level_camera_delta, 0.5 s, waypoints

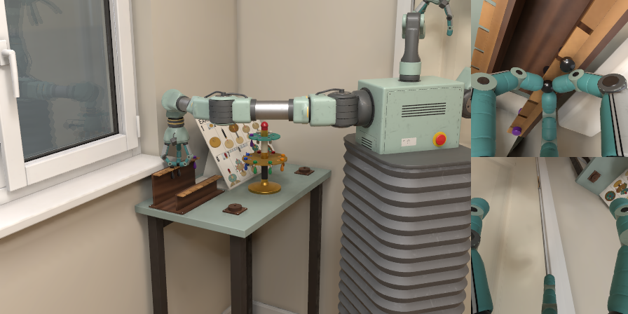R 647 114 1975, -10 91 41, -84 -30 46, 142, tips 0 -82 147, 71 41 147, -71 41 147. L -220 605 1978, 0 100 1, -87 0 -49, 12, tips 0 13 132, 15 -8 133, -11 -7 132. Base. Camera 729, 0 28 96, 100 2 0

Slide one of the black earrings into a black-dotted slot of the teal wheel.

R500500500 L531491486500501500488t500497497i491505495m505504495 B500500500
